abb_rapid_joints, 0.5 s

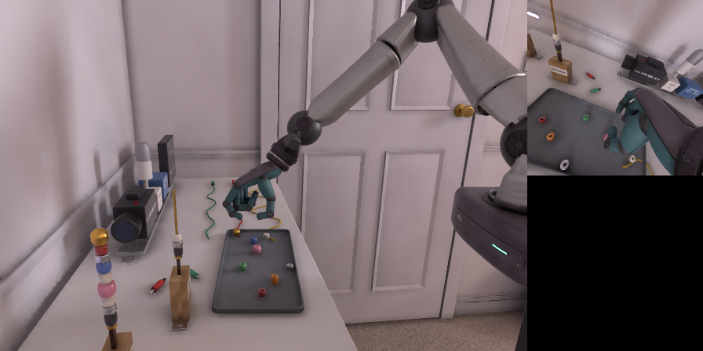R joints 68 51 50 106 -25 10 -8, 541 -146 86, 2 28 -96, 100 -5 0, 17, tips 17 25 106, 17 69 108, 7 44 74, -10 40 66, -21 39 59. Torso joints 627. Base. Camera 507 572 401, 1 -96 -28, -100 -1 0
MoveAbsJ [68.4,51.4,50.4,106.4,-24.6,10.4,-8.3], vmax, fine, tool0;
g_MoveTo 16.6;
Set_thumb [17.5,25.0,106.2];
Set_index [17.2,69.3,107.8];
Set_middle [6.6,43.7,74.0];
Set_ring [-10.1,40.4,65.9];
Set_little [-21.2,39.4,59.2];
Set_torso [626.6];
Set_base [0.0,0.0,0.0];

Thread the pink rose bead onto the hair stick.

MoveAbsJ [69.3,55.4,44.8,108.9,-27.1,3.5,-10.5], vmax, fine, tool0;
g_MoveTo 16.7;
Set_thumb [17.4,24.8,106.2];
Set_index [17.3,69.3,107.1];
Set_middle [6.6,43.7,74.2];
Set_ring [-10.1,40.3,66.0];
Set_little [-20.9,39.4,59.3];
Set_base [-0.1,0.1,0.0];
